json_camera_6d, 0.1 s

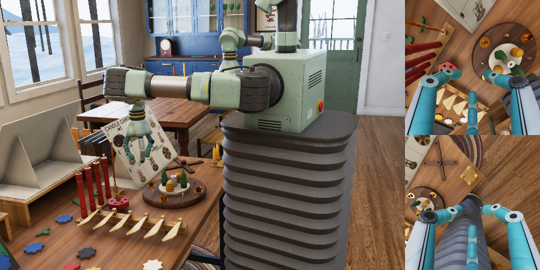R 122 -183 1625, 3 95 30, 100 0 -10, 44, tips 0 -30 146, 26 15 147, -26 15 147. L -235 82 1392, 2 95 31, 65 -25 72, 48, tips 0 32 146, 28 -16 147, -28 -16 146. Base. Camera 672, -3 -95 -30
{"right": {"position": [0.122, -0.183, 1.625], "rotation": [0.091, -0.298, 0.950, 0.995, -0.004, -0.096], "gripper": 0.044, "thumb": [0.000, -0.030, 0.146], "index": [0.026, 0.015, 0.147], "middle": [-0.026, 0.015, 0.147]}, "left": {"position": [-0.235, 0.082, 1.392], "rotation": [-0.763, -0.185, 0.620, 0.646, -0.251, 0.721], "gripper": 0.048, "thumb": [0.000, 0.032, 0.146], "index": [0.028, -0.016, 0.147], "middle": [-0.028, -0.016, 0.146]}, "base": [0.000, 0.000, 0.000]}

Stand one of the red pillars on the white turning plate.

{"right": {"position": [0.123, -0.183, 1.626], "rotation": [0.091, -0.298, 0.950, 0.995, -0.004, -0.097], "gripper": 0.044, "thumb": [0.000, -0.030, 0.146], "index": [0.026, 0.015, 0.146], "middle": [-0.026, 0.015, 0.147]}, "left": {"position": [-0.290, 0.081, 1.350], "rotation": [-0.734, -0.195, 0.651, 0.679, -0.242, 0.693], "gripper": 0.048, "thumb": [0.000, 0.031, 0.146], "index": [0.028, -0.016, 0.147], "middle": [-0.028, -0.016, 0.146]}, "base": [0.000, 0.000, 0.000]}
